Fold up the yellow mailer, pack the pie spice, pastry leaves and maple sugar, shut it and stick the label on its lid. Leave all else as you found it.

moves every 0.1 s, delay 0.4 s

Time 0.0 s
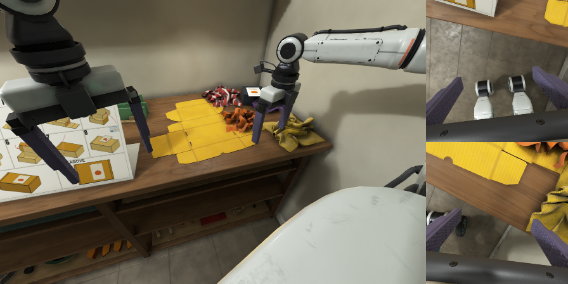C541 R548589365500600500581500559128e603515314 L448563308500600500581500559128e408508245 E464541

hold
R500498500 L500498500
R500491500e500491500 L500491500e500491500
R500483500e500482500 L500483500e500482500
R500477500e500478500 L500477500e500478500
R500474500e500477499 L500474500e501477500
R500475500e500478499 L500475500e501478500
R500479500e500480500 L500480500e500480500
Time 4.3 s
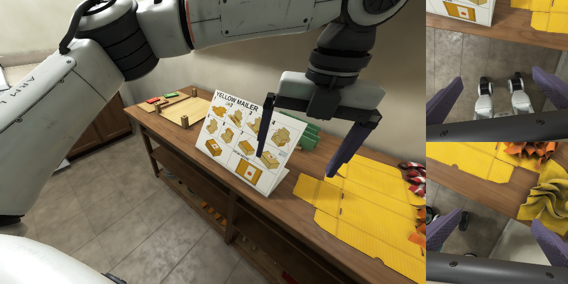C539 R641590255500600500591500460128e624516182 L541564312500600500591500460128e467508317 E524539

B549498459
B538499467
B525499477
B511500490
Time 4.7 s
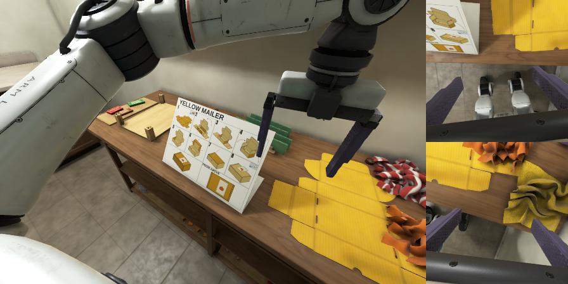C539 R641590254500600500591500460128e624516181 L541564312500600500591500460128e467508316 E524539

R499499499 L498499499
L498499499
hold
hold
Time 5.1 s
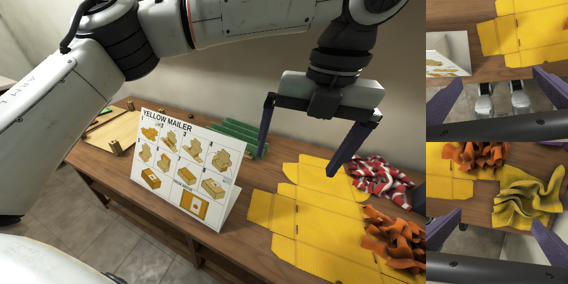C539 R641590254500600500591500460128e623516181 L541564312500600500591500460128e467508315 E524539

hold
hold
L481505500500500500460
L462511501500501500460
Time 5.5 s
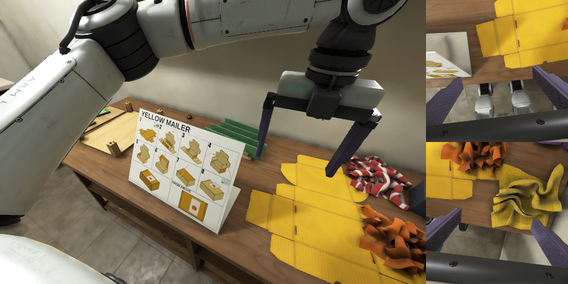C539 R641590254500600500591500460128e624516182 L541564312500600500591500460128e467508316 E524539

L448515502500501500460
L440517502e442509512
L437518501499501501460e438510507
L437519501499501501460e438513502
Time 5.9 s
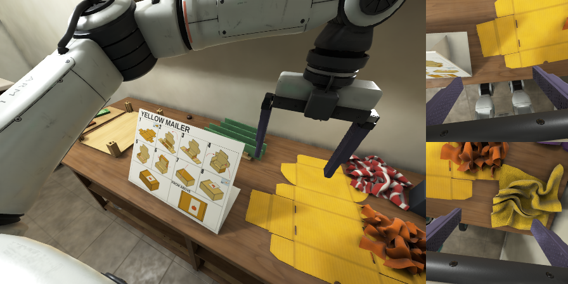C539 R641590254500600500591500460128e623516182 L538565312500600500591500459128e464509318 E524539

L437519502499501501460e437515496
L437518502499501501460
L437518501499501501460
L437519501500501501473
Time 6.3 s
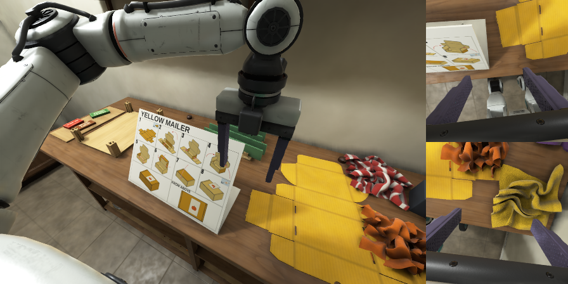C539 R641590254500600500591500460128e624516182 L514572313501600501591499458087e439513322 E524539

L437518502500501501500
L438518502
L445516501500501502500
L455513501
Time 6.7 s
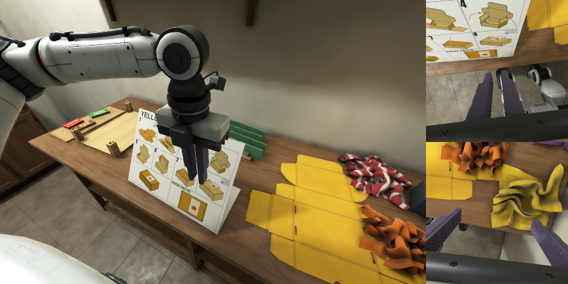C539 R641590254500600500591500460128e624516181 L486580313501600500590499457006e411521318 E524539

L474507501499501501500
L491503500
L499501500500500501500
hold
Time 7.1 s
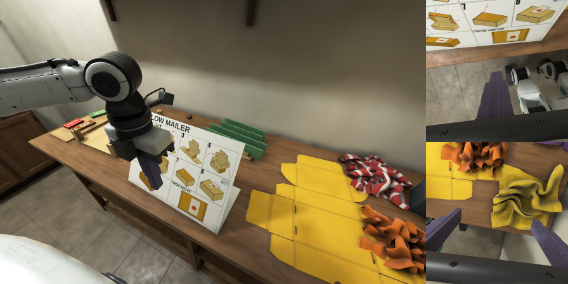C539 R641590254500600500591500460128e624516181 L461588314501600500590499455000e386531303 E524539

hold
R499501500501500501500
R496504501502501503500
R492509502504502506500e501510493
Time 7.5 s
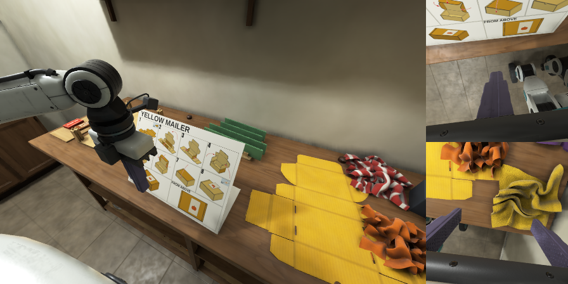C539 R641590254500600500591500460128e624516182 L454590314501600500589499455000e381534297 E524539

R486513504507502510500e501516489
R480516507510502514500e502524487
R473517513512503517500e502531486
R466517520514503519500e502538489
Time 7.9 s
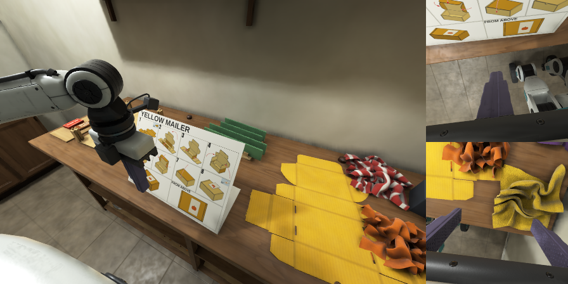C539 R640591255498600501591502459128e624517181 L454590314500600500589500455000e381534298 E524539

R458516527515501521500e502543493 L500500500
R451511535517500523500e500547500
R445505542518499525500e500550506
R440497548520496524500e499551515
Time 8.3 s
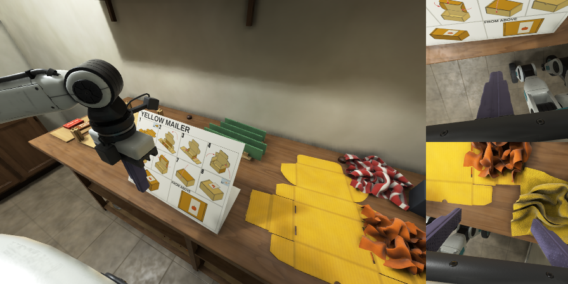C539 R631597258479596516587526458128e625527176 L454590314500600500589500455000e381534298 E524539

R437491551521492522500e498548523
R437487550522489517500e496546530
R440484548524487511500e494541536
R442485544526485505500e493535540
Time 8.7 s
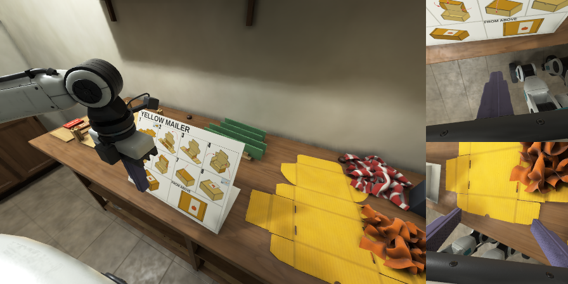C539 R610602272448577537571563468128e625548175 L454590314500600500589500455000e381534298 E524539

R445486540527484500500e492528543
R447487535527484497500e490522544
R450488530526484495500e490515542
R455489525524486493500e490510538
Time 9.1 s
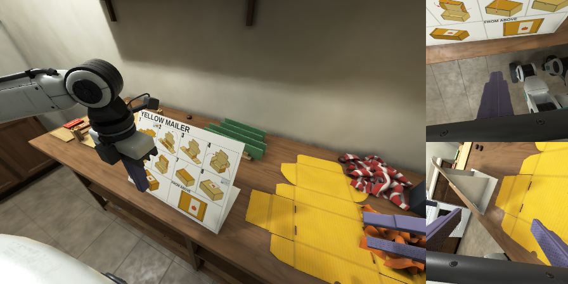C539 R579596296422543547552585509128e622572193 L454590314500600500589500455000e381534298 E524539

R461490519521488494500e491507532
R467491514517491495500e492504526
R475493510512493496500e494501519
R484496506507496497500e497500512
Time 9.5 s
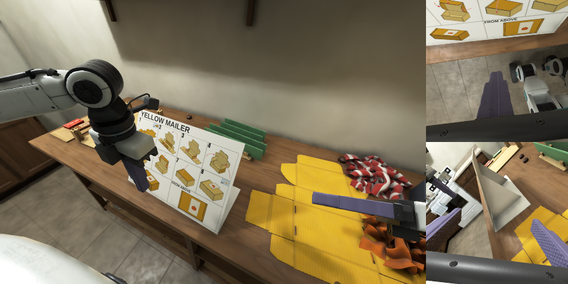C539 R558591310413530540548573549128e619578208 L454590314500600500589500455000e381534298 E524539

R494498502503498499500e499500505
R499500500
hold
hold
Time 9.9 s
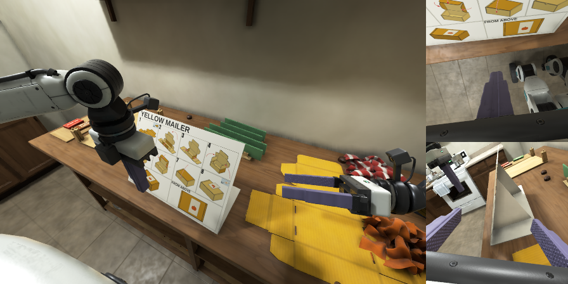C539 R543587316410527534543553573128e615580220 L454590314500600500589500455000e381534298 E524539

R498501500500501500460
R486508502502502502460
R473516504503503505460
R461521505504505507500
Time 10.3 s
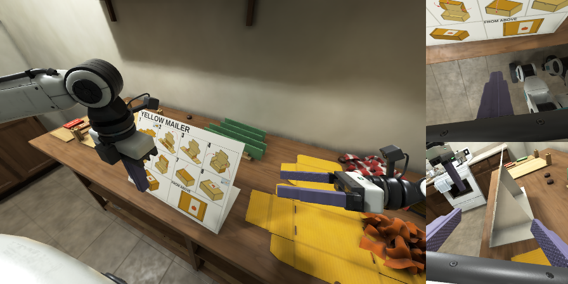C539 R542587317409527533542551575128e615580222 L454590314500600500589500455000e381534298 E524539

R456523507504506508460
R452521511504505507460e474526504
R452517515503504505462
R457511517502503503500
